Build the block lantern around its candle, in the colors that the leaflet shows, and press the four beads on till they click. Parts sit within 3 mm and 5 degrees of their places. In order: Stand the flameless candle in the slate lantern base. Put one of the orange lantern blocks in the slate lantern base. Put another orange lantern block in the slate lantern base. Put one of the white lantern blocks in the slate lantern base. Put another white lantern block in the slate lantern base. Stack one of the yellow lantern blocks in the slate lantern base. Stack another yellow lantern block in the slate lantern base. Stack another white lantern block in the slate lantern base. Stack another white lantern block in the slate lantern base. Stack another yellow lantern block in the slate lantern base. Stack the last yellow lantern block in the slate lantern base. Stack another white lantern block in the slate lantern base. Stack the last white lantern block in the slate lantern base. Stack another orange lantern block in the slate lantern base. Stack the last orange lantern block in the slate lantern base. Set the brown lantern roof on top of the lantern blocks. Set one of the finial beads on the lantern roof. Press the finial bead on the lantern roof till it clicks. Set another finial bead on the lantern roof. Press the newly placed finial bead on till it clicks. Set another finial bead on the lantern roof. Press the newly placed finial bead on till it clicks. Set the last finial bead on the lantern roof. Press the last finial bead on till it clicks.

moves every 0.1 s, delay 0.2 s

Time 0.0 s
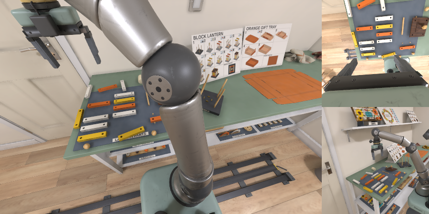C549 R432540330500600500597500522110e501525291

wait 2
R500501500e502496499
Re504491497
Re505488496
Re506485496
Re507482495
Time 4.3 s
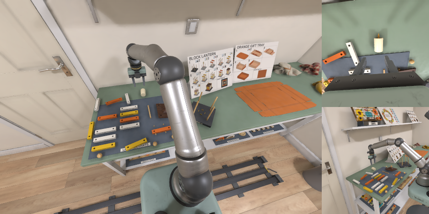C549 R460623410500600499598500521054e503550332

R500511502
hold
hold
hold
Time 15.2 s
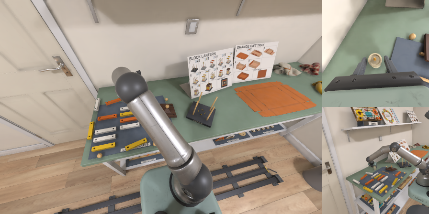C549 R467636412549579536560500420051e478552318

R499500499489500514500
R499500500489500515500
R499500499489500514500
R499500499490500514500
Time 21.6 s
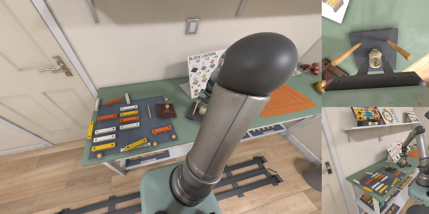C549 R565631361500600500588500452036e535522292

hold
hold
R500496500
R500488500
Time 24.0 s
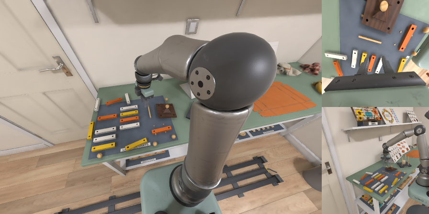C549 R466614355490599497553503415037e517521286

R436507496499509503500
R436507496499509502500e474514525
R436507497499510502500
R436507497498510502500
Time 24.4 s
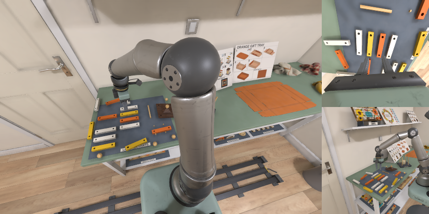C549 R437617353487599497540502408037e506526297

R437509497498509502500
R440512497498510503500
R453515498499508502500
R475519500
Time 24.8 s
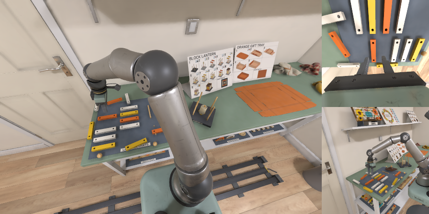C549 R409621351484599495525500403037e490535306

R492516501
R499507501
hold
hold
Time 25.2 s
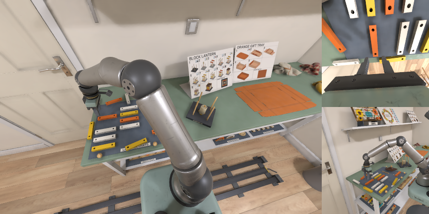C549 R402627351483598496522500403037e485539308

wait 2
R503509500
R506518501
R503525501
R498527499
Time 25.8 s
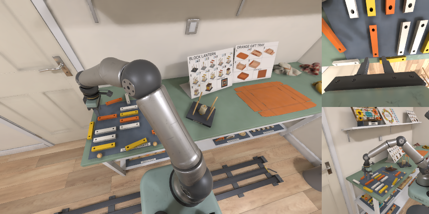C549 R403630351483598496522500403037e485540309

R496525498
R497519500500500501500
R499511500
hold
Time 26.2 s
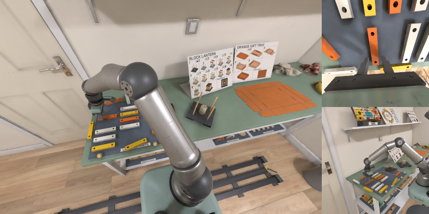C549 R402641351483598496522500403037e482543311

hold
R500500500500500500463
hold
hold
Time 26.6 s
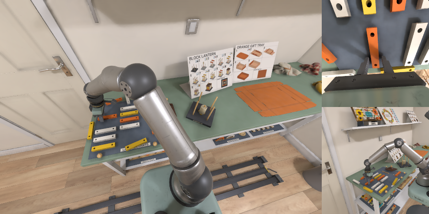C549 R402642351482598496522500403037e482543311

hold
hold
hold
R500489500
R504478500500499500500
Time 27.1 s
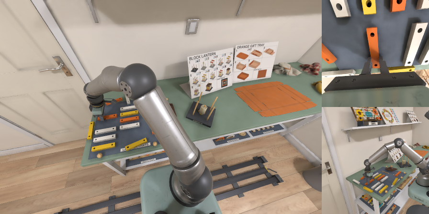C549 R402642351482598496522500403021e482543311

R523474500500497499500
R543475500500494499500e534476491
R555478499500492500500e542474489
R561484499500491499500
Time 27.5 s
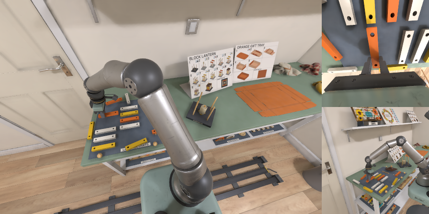C549 R412632351483598496527500404021e491536308

R563486499500491499500
R563486499499491499500
R563487500499491499500
R563487500500491499500
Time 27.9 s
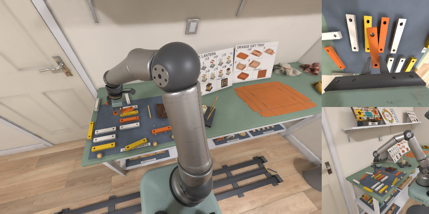C549 R440625350484598494540501408021e508526299

R564486499500491499500
R564486500499490499500
R563487500499490499500
R563487500500491499500
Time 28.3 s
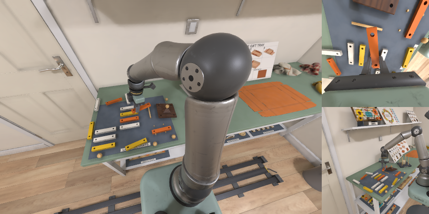C549 R468619350485599491553501415021e519521287

R564486499500491499500
R564486499499491499500
R563487500499491500500
R563487500500491500500
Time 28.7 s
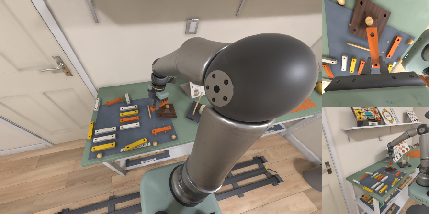C549 R496613350487599490564500423021e525518276

R564486500500491499500
R564486500499491499500
R564487501499491499500
R564487500500491500500
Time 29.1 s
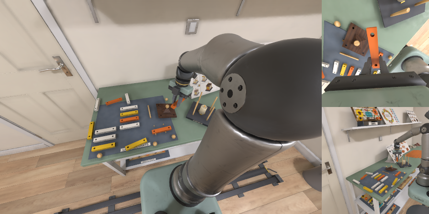C549 R524607350488599488574500433021e528518272

R564488500500492500500
R564490500499492499500
R563494500499491499500
R559499500499490500500
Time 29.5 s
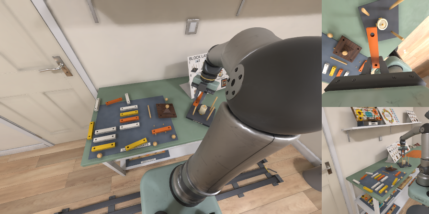C549 R553602349490598486582500443021e531518276

R541508500500493500500
R520514500500497499500
R507510500
hold
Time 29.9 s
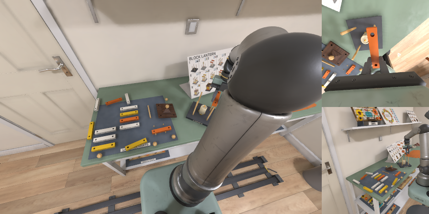C549 R571604349491598484588500452021e535520283

hold
hold
R499503500
R499507500500500501500
R500508501
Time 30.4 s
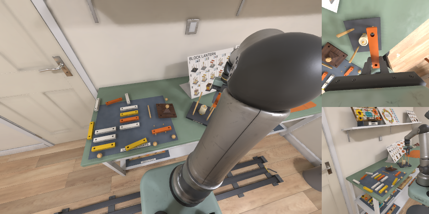C549 R571605349492598484588499452021e535520283

R500506500
R500503500
R500501500
hold
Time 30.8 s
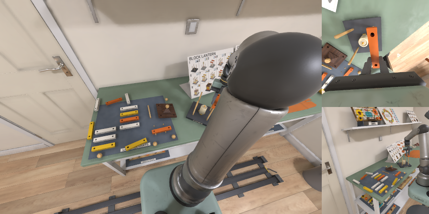C549 R571608349491598484588500452021e535520284

hold
R500507500
R500515500
R500526500
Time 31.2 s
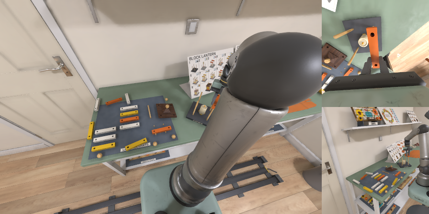C549 R571610349491598484588500452021e535520285

R500535500
R500539500
R500539500
R500536500
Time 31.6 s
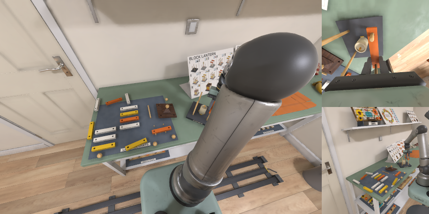C549 R571624349491598484588500452021e537522291

R500531500
R500522500
R500512500
R500505500
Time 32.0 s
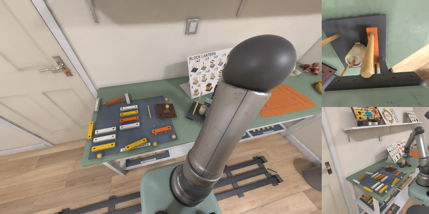C549 R571638349491598484588500452021e540524298

hold
hold
hold
R500500500500500500510
R500500500500500500503
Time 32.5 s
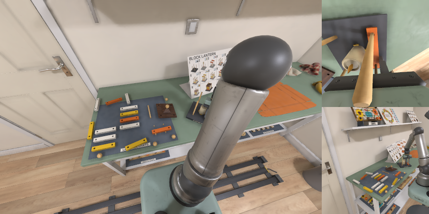C549 R571639349491598484588500452021e540525298

R500496500
R500488500
R500475500
R500462500
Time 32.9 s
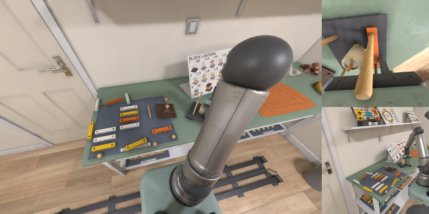C549 R571637349491598484588500452024e540524297

R500451500
R500443500
R491447500500501500500
R475460500500504500500
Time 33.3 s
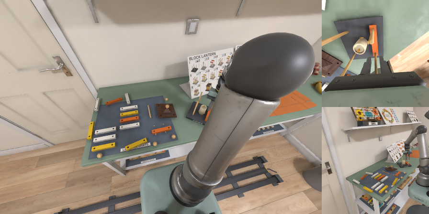C549 R571616349491598485588500452024e536521287

R459478500500507500513
R447496499500510500500
R440506498500511500500
R438508498500511500500
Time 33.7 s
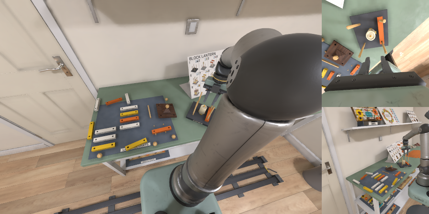C549 R554605349490599486582500443037e531518277

R439508499500511500500
R439509499500512500500
R439509499500512500500
R439508499501511501500
